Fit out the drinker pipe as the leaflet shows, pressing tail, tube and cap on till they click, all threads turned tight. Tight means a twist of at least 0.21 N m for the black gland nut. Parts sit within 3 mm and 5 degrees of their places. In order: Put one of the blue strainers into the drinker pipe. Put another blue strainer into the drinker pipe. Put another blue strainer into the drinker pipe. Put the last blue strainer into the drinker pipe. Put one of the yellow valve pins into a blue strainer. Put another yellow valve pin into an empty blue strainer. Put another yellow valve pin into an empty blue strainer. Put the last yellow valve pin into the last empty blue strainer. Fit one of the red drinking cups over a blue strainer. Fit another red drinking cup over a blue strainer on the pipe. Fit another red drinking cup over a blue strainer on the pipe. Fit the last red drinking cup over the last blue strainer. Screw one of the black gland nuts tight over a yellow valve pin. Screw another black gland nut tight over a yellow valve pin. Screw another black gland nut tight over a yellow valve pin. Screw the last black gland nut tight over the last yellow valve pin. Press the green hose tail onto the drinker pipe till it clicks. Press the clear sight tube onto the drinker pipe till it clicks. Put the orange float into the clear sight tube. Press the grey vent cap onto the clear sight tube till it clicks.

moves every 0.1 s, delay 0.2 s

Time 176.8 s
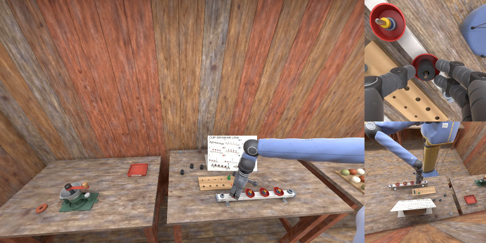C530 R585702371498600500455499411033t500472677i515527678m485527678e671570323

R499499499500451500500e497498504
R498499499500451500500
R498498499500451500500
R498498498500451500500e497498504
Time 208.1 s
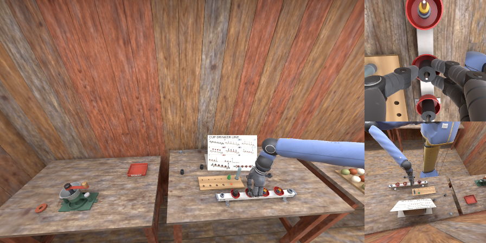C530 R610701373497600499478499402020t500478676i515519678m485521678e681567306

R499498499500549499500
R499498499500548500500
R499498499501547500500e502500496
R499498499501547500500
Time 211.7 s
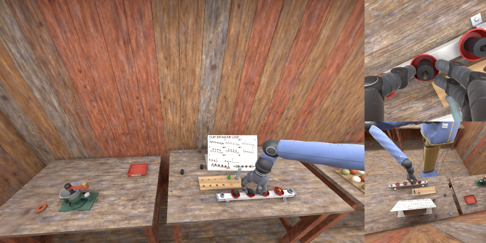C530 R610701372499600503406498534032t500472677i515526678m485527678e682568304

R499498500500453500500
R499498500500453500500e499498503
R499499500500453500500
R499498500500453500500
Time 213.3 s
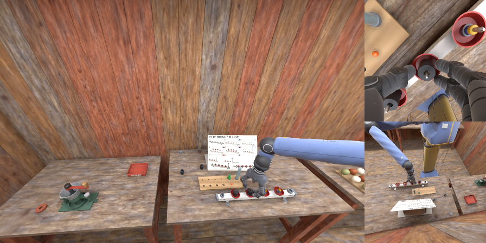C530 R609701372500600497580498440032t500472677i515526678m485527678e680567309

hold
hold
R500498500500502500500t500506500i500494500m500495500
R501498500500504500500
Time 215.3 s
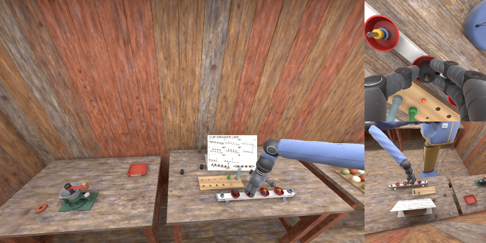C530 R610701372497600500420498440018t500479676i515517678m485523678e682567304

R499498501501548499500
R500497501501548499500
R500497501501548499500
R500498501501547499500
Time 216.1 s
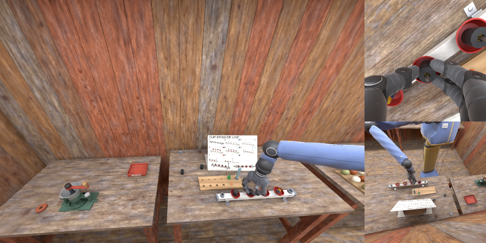C530 R610701372500600503424498566018t500480676i515517678m485522678e682568304

hold
R503497501501510499500
R503497501501520499500t500531484i500478490m500473488
R503497501500524499500i500477490m500472488
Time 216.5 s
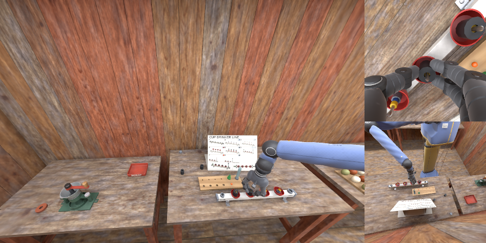C530 R610702371501600503433498574017t500480676i515517677m485522678e682568305

R503497501500523499500t500531484
R503497501500515499500t500532483i500477489m500474489
hold
R505497501500502499500
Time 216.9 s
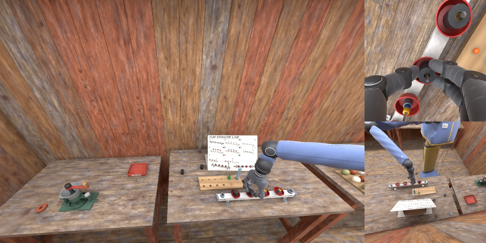C530 R609702371501600503460498592016t500480676i515514677m485522678e682568305

hold
Rt500525488i500484493m500479492
R506496501t500509497i500494498m500493498
Rt500499500i500501500m500501500
R505496501t500498500i500502500m500501500
R505495501t500497500i500502500m500502500
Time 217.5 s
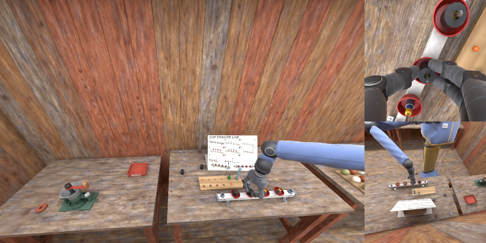C530 R609702371501600503461498592017t500480676i515515677m485523678e682568305

R504491500t500497500i500502499m500503500
R503485500t500488500i500514499m500511500
R500480499500497499500i500514499m500508500
R494477501500492499500t500492500i500513499
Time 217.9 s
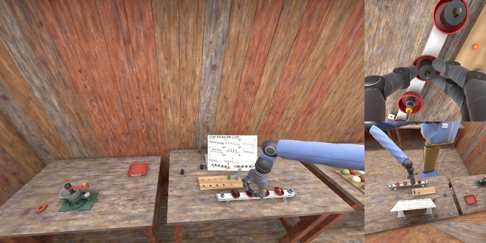C530 R610699371502600503461498592027t500475677i515523679m485526678e682568304

R480481506500485500500i500505500
R465488512499477500500i500500501e486495532
R452498518499469499500i500498501e476495549
R443504523499463499500e467497559
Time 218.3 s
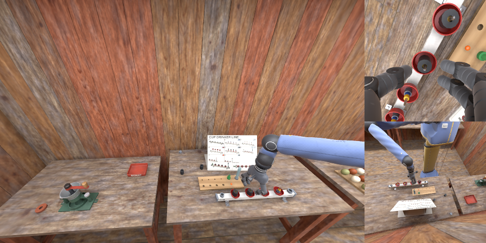C530 R607692373502600503451498587047t500465677i515535677m485533678e681567306

R438507523499460499500e462500561
R438508523499459499500e459501559
R438508522499459500500e455501556
R438508522499460500500
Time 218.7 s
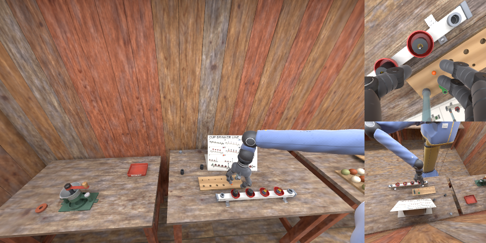C530 R584694381502600502414501551046t500465677i515534678m485533678e668565329

R438508522499460500500
R438509523499460500500
R438508524500459501500e447501542
R438508524500459501500
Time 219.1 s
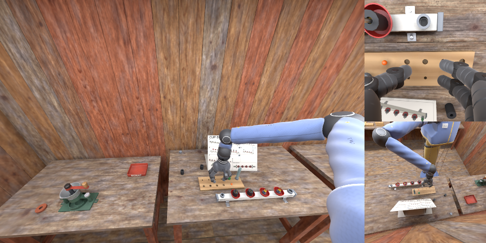C530 R554699392502600501401502486046t500465677i515534678m485533678e640567358

R440508524500460500500
R439508525500460501500
R440508527500459501500
R442508529500460500500
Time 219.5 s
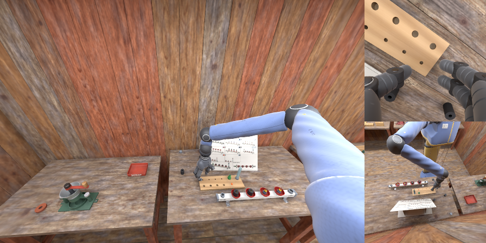C530 R528702402501600501427501432046t500465677i515534678m485533678e615567373

R447508529500463500500e438497523
R456506527500467501500e448496517
R469503521501476501500e464499510
R480501514501485501500
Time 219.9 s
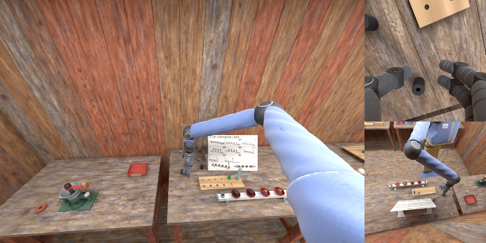C530 R507706413501600500470500405046t500465677i515534678m485533678e594566381

R491500506501492501500
hold
hold
hold
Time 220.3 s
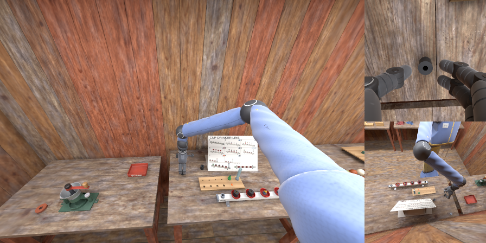C530 R497709420501600500496500400046t500465677i515533678m485533678e583567384

R497507499t500504500i500495500m500495500
R496514500t500505500
R498517500t500505500i500495500m500495500
R499514499t500505500i500495500m500495500
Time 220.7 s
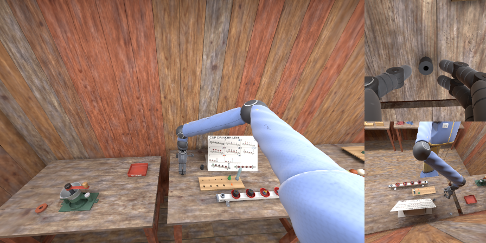C530 R497710420500600500496500400044t500466677i515533678m485533678e583568384

R500508498t500505500i500495500m500495500
Rt500505500i500495500m500495500
Rt500505500i500495500m500495500
Rt500505500i500495500m500495500
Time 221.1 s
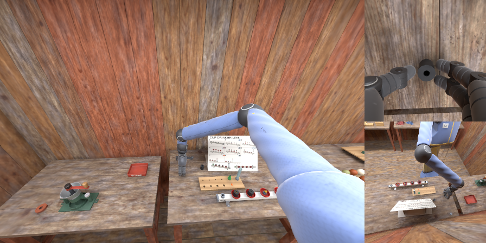C530 R497717420500600500496500400030t500473677i515525678m485525678e581572384

Rt500505500i500495500m500495500
Rt500501500i500499500m500499500
Rt500503499i500497499m500497499
Rt500506497i500495498m500495498
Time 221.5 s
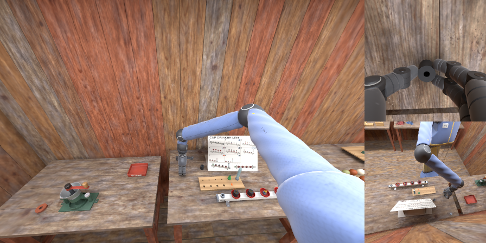C530 R496716420500600500496500400022t500477677i515522679m485522679e581572384

hold
Rt500507498i500494498m500495498
R499497499
R501492499500499500500
R505487498500496500500
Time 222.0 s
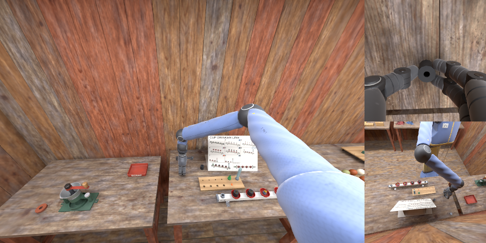C530 R496717420500600500496500400021t500477676i515521678m485521678e581572384

R519484496500492500500
R533484494500487499500
R549484493500482500500
R558486490499479500500e545478486
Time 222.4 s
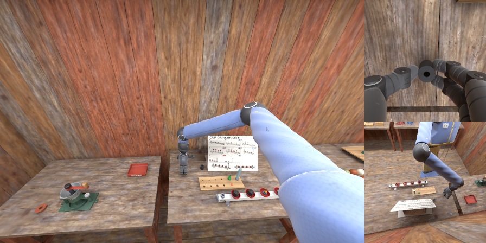C530 R500713419500600500502500400021t500478677i515521678m485521678e586569383

R563486488499477500500e549478482
R561486484499477500500e549481479
R560487480500477500500e549483476
R559485479500477499500
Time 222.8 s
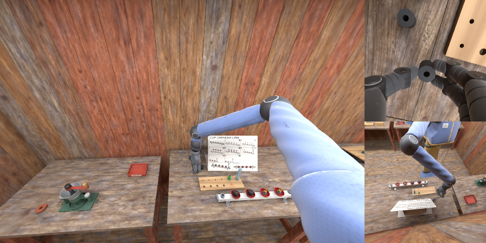C530 R523706417500600501532501405021t500478677i515521678m485521678e605559377

R559486476499477499500
R559486475499477499500
R559487474499477500500e549490464
R558486473499477500500e548490461
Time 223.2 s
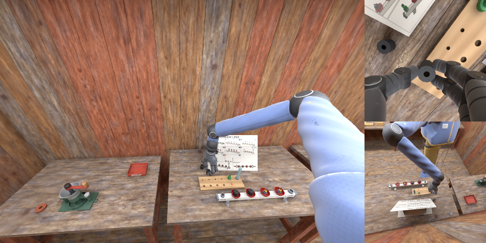C530 R553700407500600501565500424021t500478677i515521678m485521678e633549362

R557486473500477500500e548493457
R556487473500477499500
R557487472499477499500
R557487472499477499500
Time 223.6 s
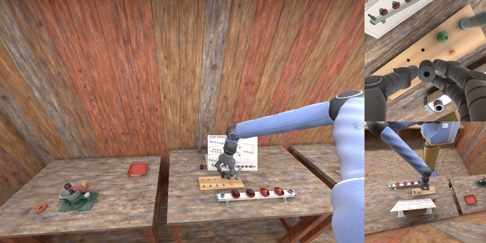C530 R575696398499600501585501447021t500478677i515521678m485521678e649546349

R557486473500477499500
R556486473500477499500e540514440
R553487474499478499500e536519440
R551488476499479499500e532527440
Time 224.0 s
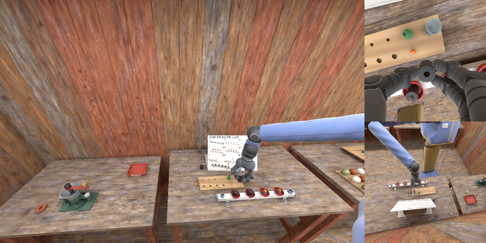C530 R600691388500600501598500479021t500478677i515521678m485521678e670549325

R547490478499480499500e527533443
R544491479499482499500
R535496484500486499500
R523501490500490499500e507512479
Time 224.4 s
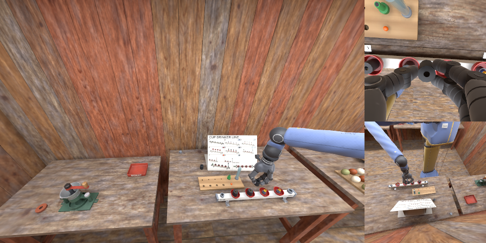C530 R622686378499600501599501511021t500478677i515521678m485521678e684561298

R511503495
R503501499
R500499499500500499500
R499498499500500499500
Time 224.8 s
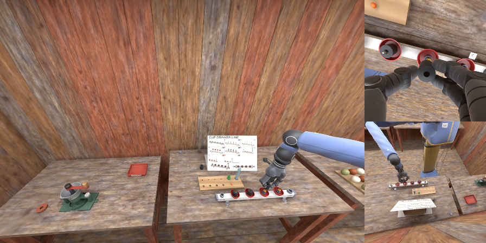C530 R633687374500600500597500526021t500478677i515521678m485521678e688569287

hold
hold
R500498499501500500500
R501499501502500501500
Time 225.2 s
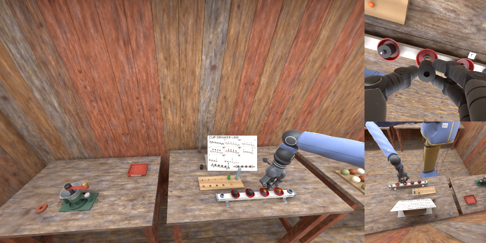C530 R633687374500600500597500526021t500478677i515521678m485521678e688569287

R501502501
R500504499
R499509499
R499513499
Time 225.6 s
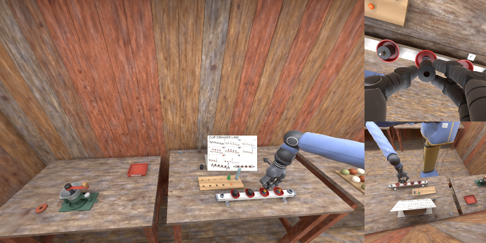C530 R634688374499600502597500526021t500478677i515521678m485521678e688570286

R500516499
R500516499
R499511499
hold
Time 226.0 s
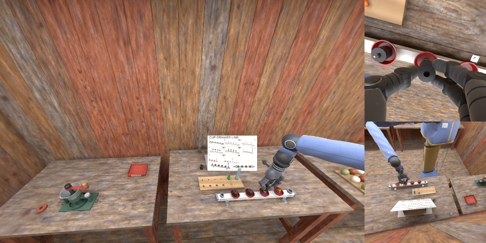C530 R634694374500600501597500526021t500478677i515521678m485521678e688568288

R499499498
hold
Rt500507498m500495499
Rt500511496i500491497m500492498
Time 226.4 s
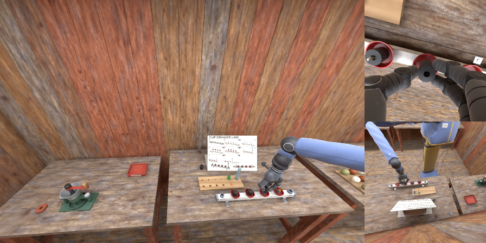C530 R634697374500600502597500526021t500478677i515521678m485521678e687568289

R499500499t500515494i500489496m500490497
R499502498
R499503498m500489497
R499504498
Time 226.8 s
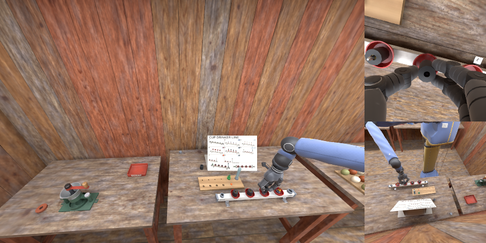C530 R634698374499600502597500526020t500479676i515521678m485521678e687568289

R499505499t500513495
R499503499500508500500
R499500500500521500500
R499498500501532500500
